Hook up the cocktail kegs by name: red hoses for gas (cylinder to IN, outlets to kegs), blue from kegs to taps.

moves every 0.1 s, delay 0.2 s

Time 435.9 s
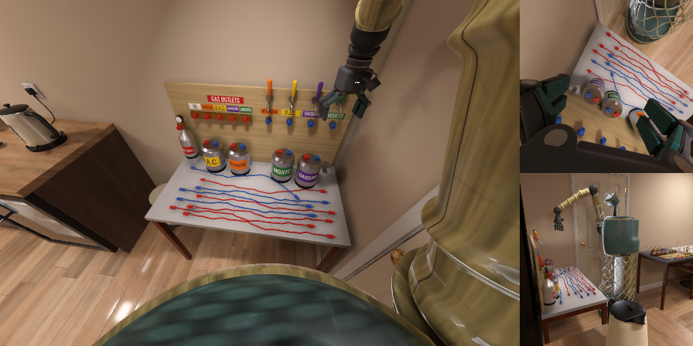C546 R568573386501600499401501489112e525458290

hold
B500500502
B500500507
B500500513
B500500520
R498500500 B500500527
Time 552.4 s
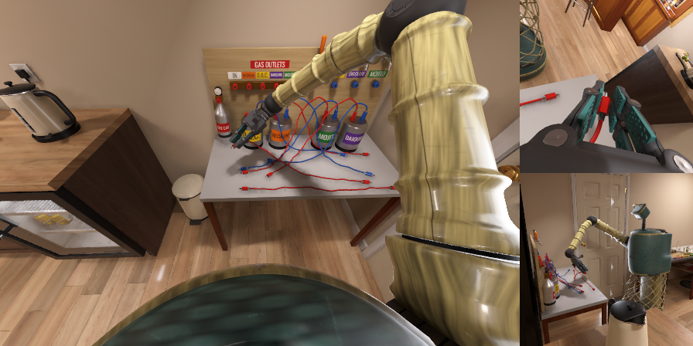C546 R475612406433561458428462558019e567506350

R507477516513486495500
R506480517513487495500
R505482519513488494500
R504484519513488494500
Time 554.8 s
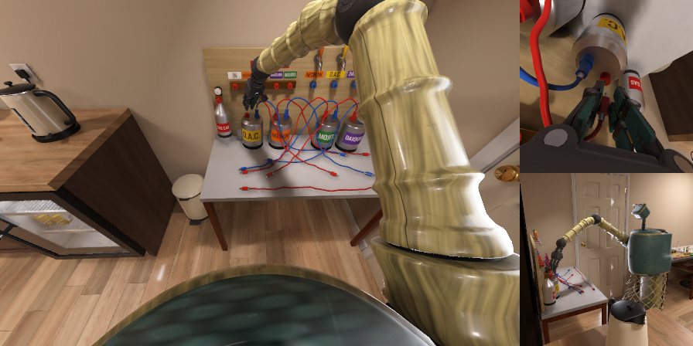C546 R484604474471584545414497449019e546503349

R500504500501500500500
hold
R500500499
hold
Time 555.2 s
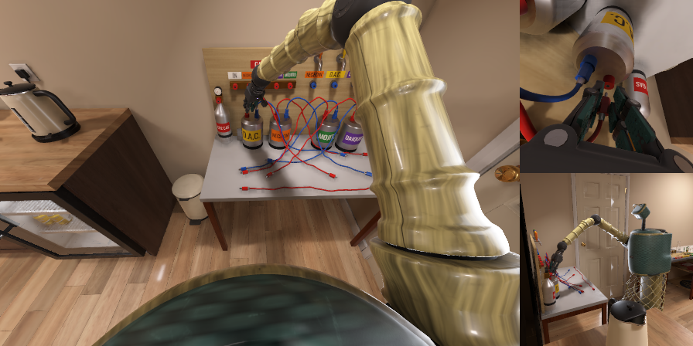C546 R484608475471582549414500449019e545505349

hold
hold
R499500500
hold
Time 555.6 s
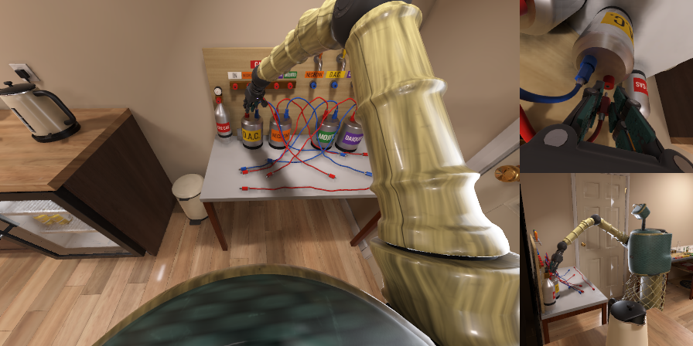C546 R484608475471582549414500449019e545505349

hold
R500500499
hold
R500502501
R498507503500500498500
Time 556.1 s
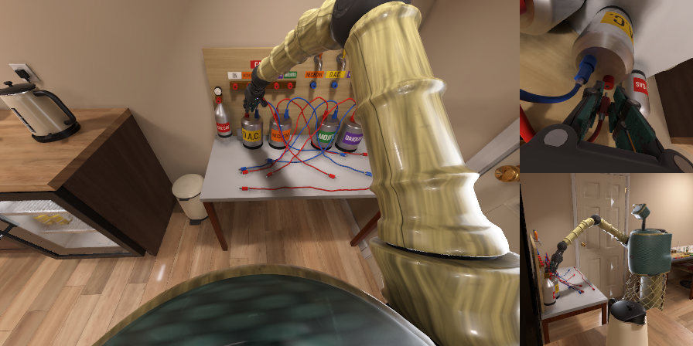C546 R484608475471582549414500449019e545505349

R497510503
R498509501
R501506500
R501505499
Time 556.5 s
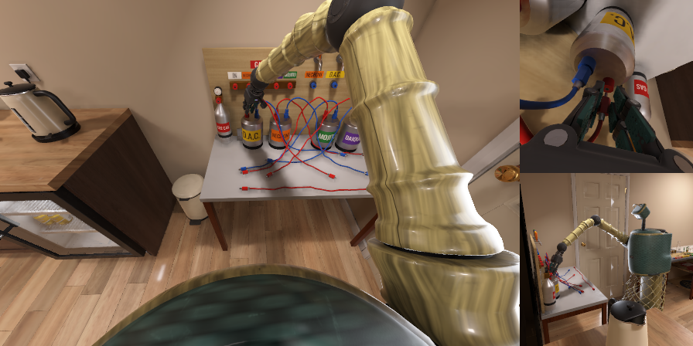C546 R483611476472583549414501449019e543507351

R500507499499500500500
R500510499499500499500
R501510499499500499500
R501509499498500499500
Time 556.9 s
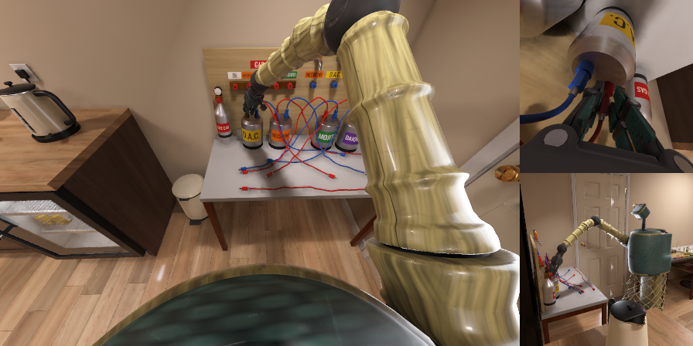C546 R483614476472583549414501449019e543508351

hold
hold
R501513498497500499500
R502521498496500498500
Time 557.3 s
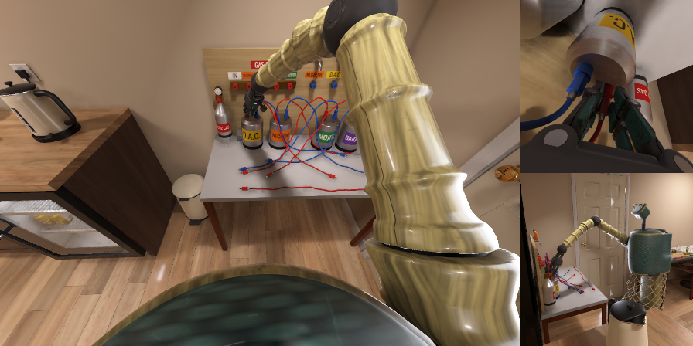C546 R483615476472583549414501449019e543509352

R502527497495500498500
R502530497494500497500
R502528497
R502527497
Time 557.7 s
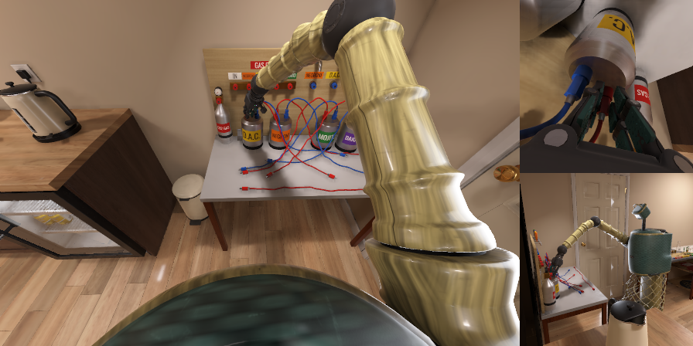C546 R484616476472582549414501449019e543510353

R501520498495500498500
R501513499497500498500
R500506500498500498500
R500501501499500499500
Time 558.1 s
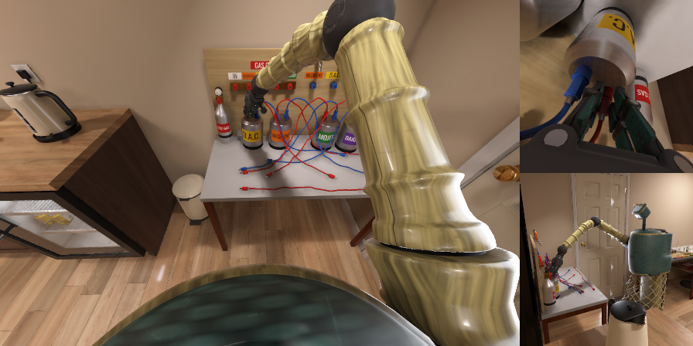C546 R483616476472582550414501449019e543510353

R500500501
hold
R500500500
hold
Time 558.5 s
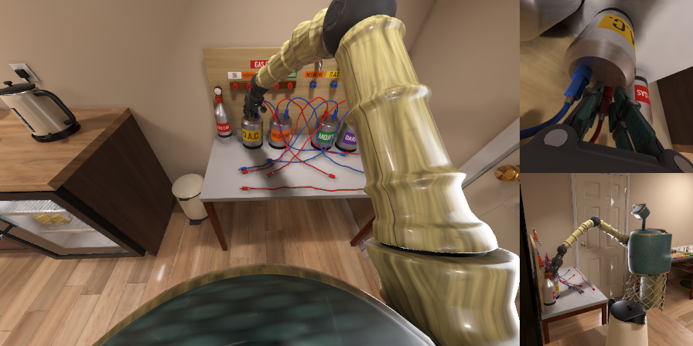C546 R483616476472583549414501449019e543509352

R500500500500500500515
hold
hold
hold
R500498499
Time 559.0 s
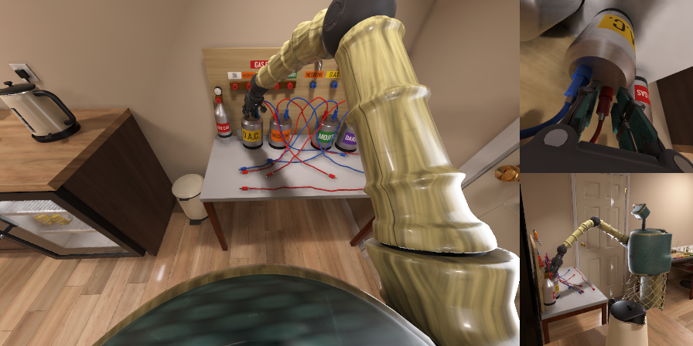C546 R483616476472583549414501449034e543509352

R503491494
R507483486500501500500
R507480477496504502500
R505481470492507504500
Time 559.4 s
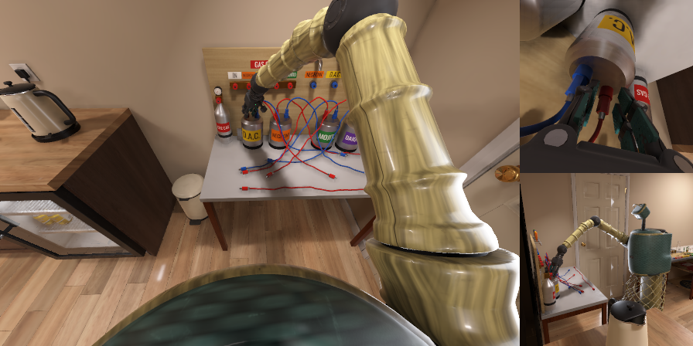C546 R484615475472583549414501449034e543508351

R502487468489510506500
R500492469488512507500
R499495469487512507500
R498495469487512507500
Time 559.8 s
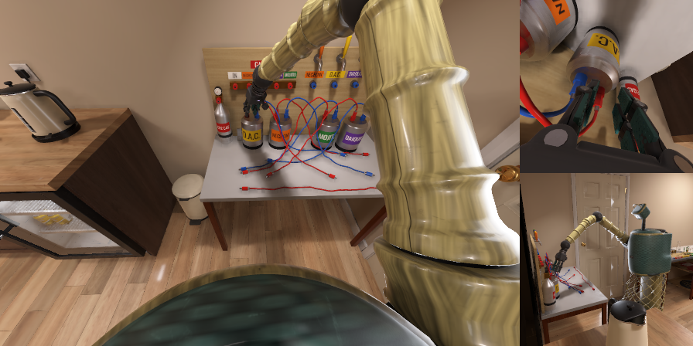C546 R486607463472586544409492458034e546497344

R498494469487512507500
R499495470487512507500
R499495470487512508500
R499496470486512508500
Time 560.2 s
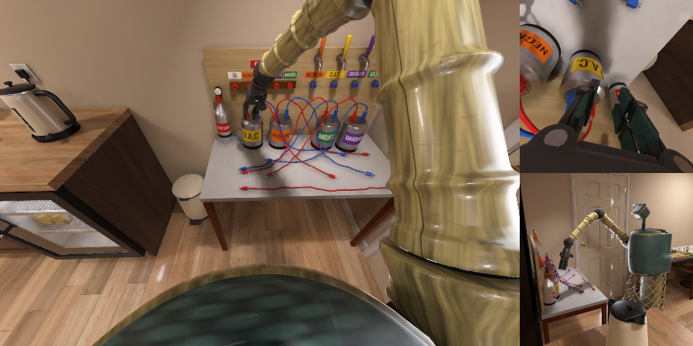C546 R486605450470589533405476479034e547490338

R498498470487512507500
R498501471487512507500
R498503473487512507500
R499505474487512507503
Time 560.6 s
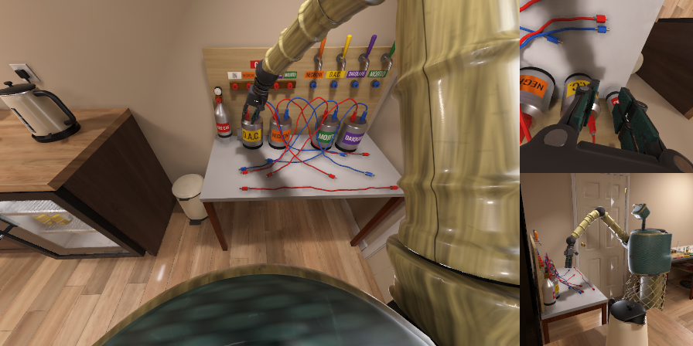C546 R486603435465591521407463506034e551484333

R498509475487512508500
R497512477487512508503
R498515478487512507500
R499517478487512507503
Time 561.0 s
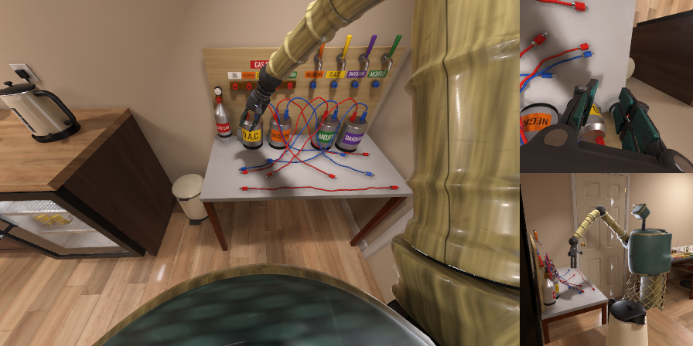C546 R485605425459590513414457527037e555483332

R498519479487512507500
R498522480487512507500
R498523481488512507500
R498523481488512508505
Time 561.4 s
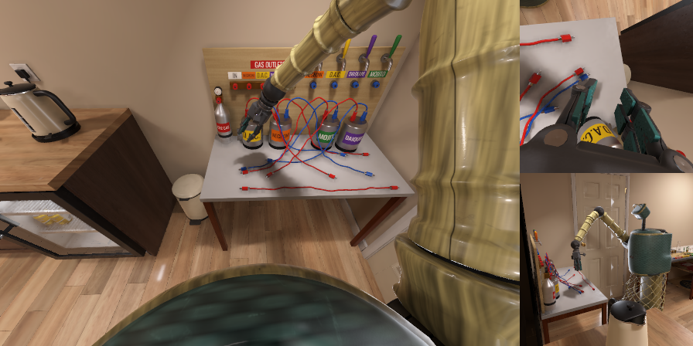C546 R485614415450586503428456554042e561486335

R498522480488512508500
R499522481487513507500
R499523481487512507500
R498523481488512507505
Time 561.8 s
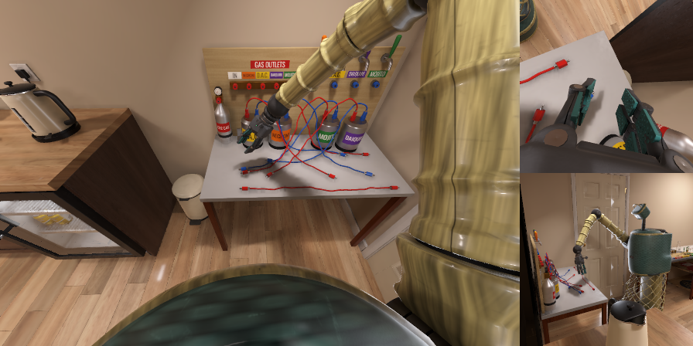C546 R484623407441581499443460571047e568491339

R498523481488512507500
R498522481488512508500
R499522481488512508500
R499523480488512507505
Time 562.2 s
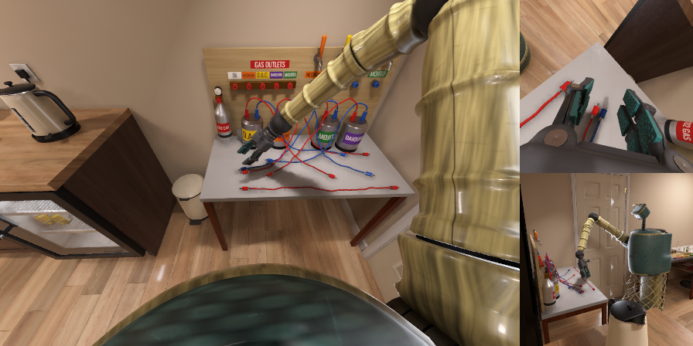C546 R483634398432573496464471589052e581503345

R499523481487513507500
R498522481487513507500
R499521483489511507500
R500519485490510506503
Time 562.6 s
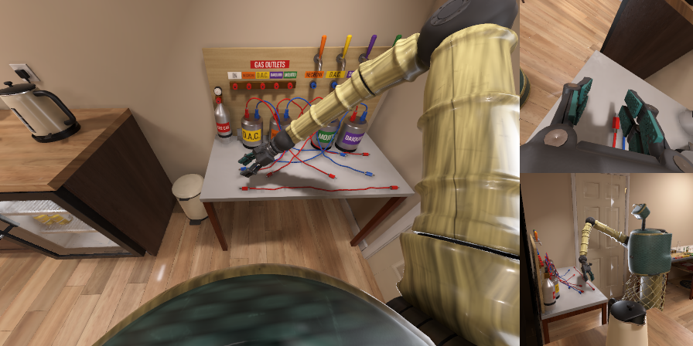C546 R482643390425566497482484597057e591514349

R499514488493508505500
R499508492496505503500
R500504496498502502500
hold
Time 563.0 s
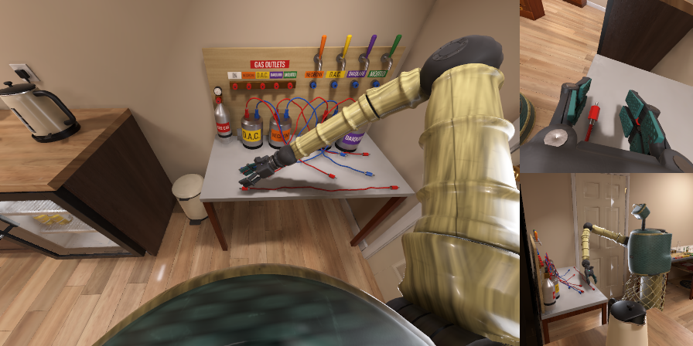C546 R481651383419558500498498600060e604529351

hold
hold
R498509498499499499470
R498518498
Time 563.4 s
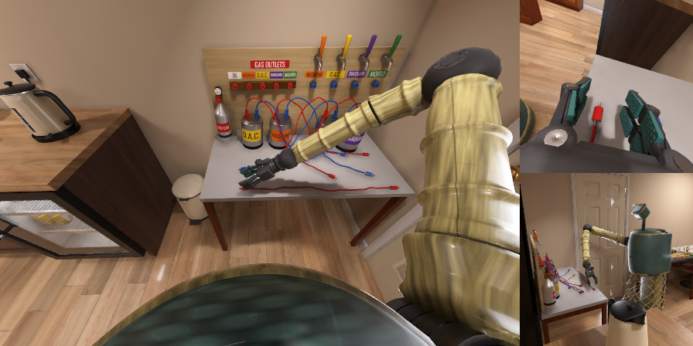C546 R482652383418557500500500600060e606532351

R498522498500499500500
R500519499500499500500
R500516500
R499512500
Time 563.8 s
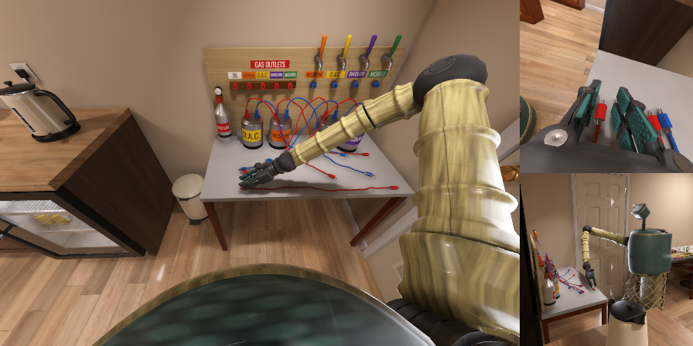C546 R481658382418557498498500600030e605537353

R500507499
R501502500
hold
R499500500500500500470
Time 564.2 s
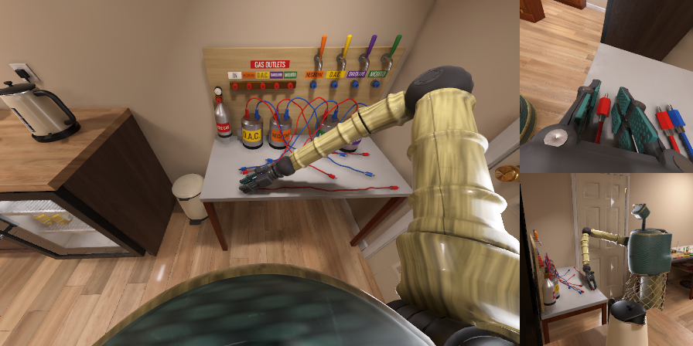C546 R481664382418557498498501600030e605542355

hold
hold
hold
R500498500
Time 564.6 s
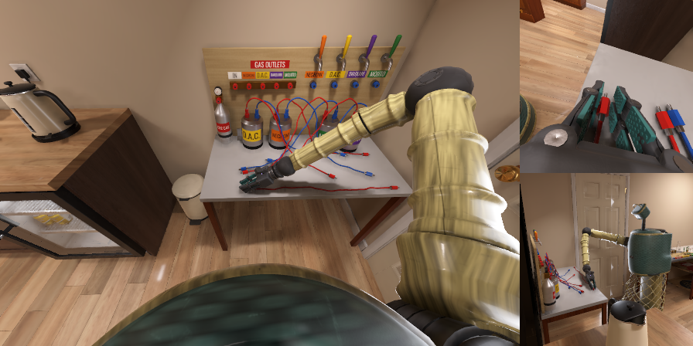C546 R481664382418557498498501600019e605542355

R500489500500501500500
R499476501500503500500
R498462505500507500500
R497454510500510499500
